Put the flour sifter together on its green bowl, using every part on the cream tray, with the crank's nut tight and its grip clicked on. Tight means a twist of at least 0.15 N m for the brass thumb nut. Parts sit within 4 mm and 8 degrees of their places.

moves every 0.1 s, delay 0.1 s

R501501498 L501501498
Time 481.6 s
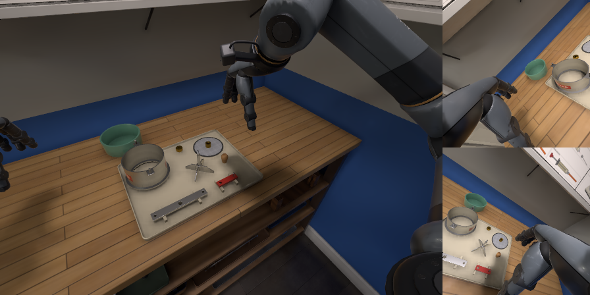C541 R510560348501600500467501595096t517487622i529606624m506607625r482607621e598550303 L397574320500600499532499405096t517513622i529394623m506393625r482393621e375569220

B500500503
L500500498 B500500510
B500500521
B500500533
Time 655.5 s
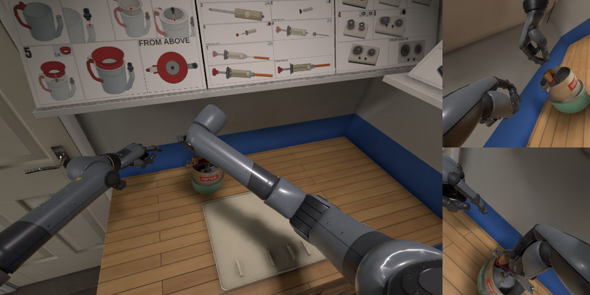C541 R478629389500600500461500592000t517539623i524555624m506553624r487540565e553602302 L435635379520590539459544420000t535423594i530390621m506460565r487463560e397591251

R531491464t500497500i500502500m500503500
R529492466t500492500i501508500m500508500
R527493468t500499500i500501500m500501500
R523493471t500495500i501505500m500505500
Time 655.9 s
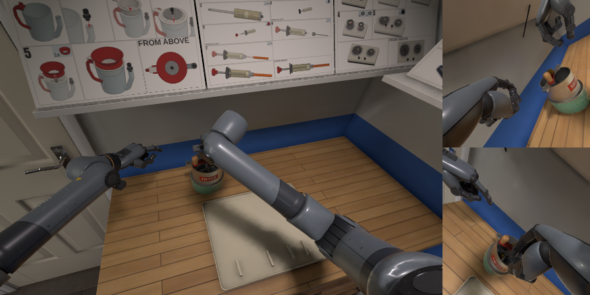C541 R492624372499600500461499592015t517531624i525563625m506562625r487540567e566609293 L435635379520590539459544420000t535423594i530390621m506460565r487463560e397591251

R519494476t500498500i500501500m500502500
R514496483t500492500i501507500m500507500
R510499488t500488500i501511500m500511500
R505500493m500510500
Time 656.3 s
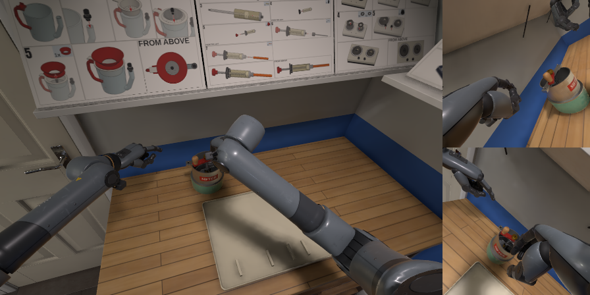C541 R499621364499600500461500592024t517526624i525567625m506567625r487540567e573612287 L435635379520590539459544420000t535423594i530390621m506460565r487463560e397591252

hold
hold
hold
hold
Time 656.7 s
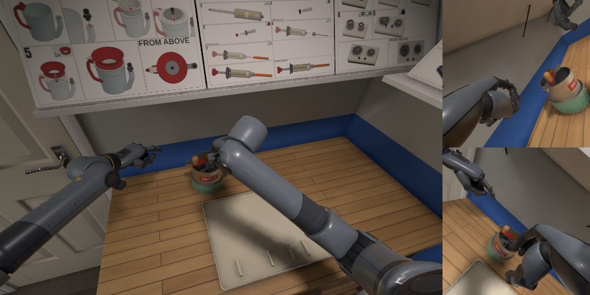C541 R500621363500600499461500592041t517518624i526575625m506576625r487540567e575612286 L435635379520590539459544420000t535423594i530390621m506460565r487463560e397591251

hold
hold
hold
hold
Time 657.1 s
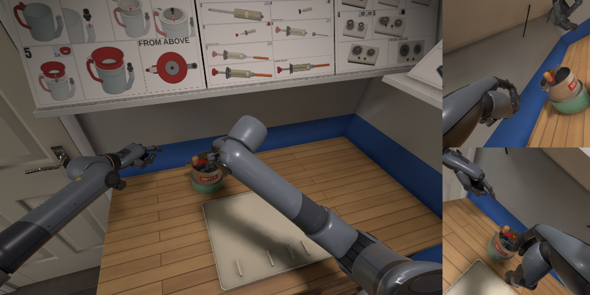C541 R500621363500600499461500592041t517517624i526575625m506576625r487540567e574612286 L435635379520590539459544420000t535423594i530390621m506460565r487463560e397591251

R501500498
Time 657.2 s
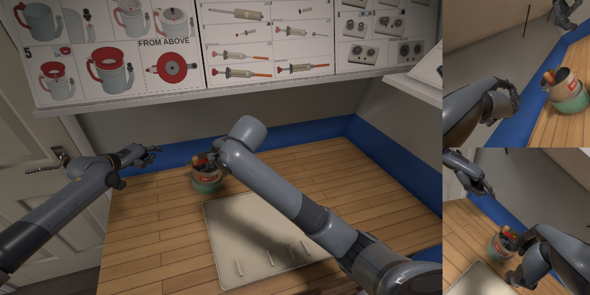C541 R500621363500600499461500592041t517517624i526575625m506576625r487540567e574612286 L435635379520590539459544420000t535423594i530390621m506460565r487463560e397591251

done
